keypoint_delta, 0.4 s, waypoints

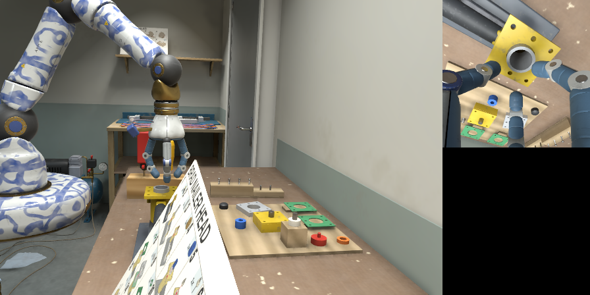R -127 231 871, 1 100 0, -17 0 99, 42, tips 0 -29 147, 25 15 147, -25 14 147. Base. Camera 400, 1 18 98, 100 -3 0

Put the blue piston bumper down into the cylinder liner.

R631555540510501510486500494t500500500i500499500m500500500 B500500500
